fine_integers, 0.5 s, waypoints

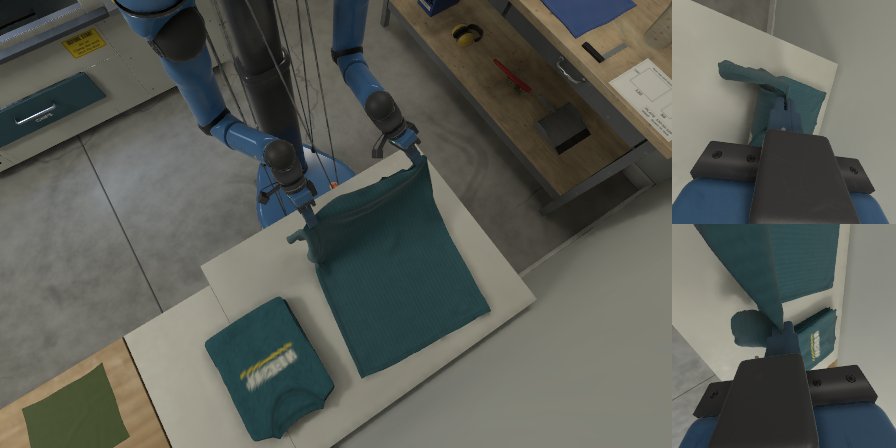R 436 -147 255, 58 -1 -81, 81 -1 58, 3. L 437 219 254, 56 33 -76, 81 -1 59, 2. Base. Camera 742 -258 1243, -25 16 -95, 53 85 0
43627,-14738,25510,18737,18504,5943,251,43686,21854,25403,18580,20548,9721,238,0,0,0

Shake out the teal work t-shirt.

44248,-12266,25784,18733,18507,5982,0,44092,23850,25628,18197,21779,12471,0,9,-15,-3
